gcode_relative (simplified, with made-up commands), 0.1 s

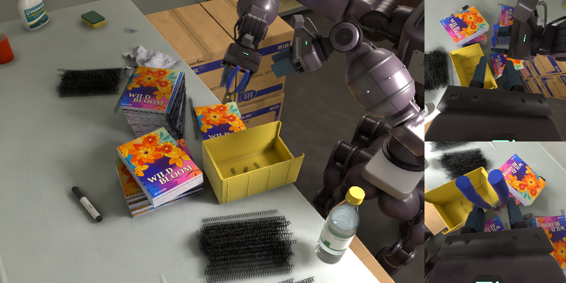R 665 -407 269, 77 29 -56, 53 -78 34, 44. L 609 -308 355, 48 -68 -55, -82 -57 -2, 32. Camera 1334 124 939, -51 -46 -73, -68 73 1

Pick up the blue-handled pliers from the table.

T1 G91 G1 X-3.3 Y4.8 Z-0.1 A0.0 B0.0 C0.0 S40.6
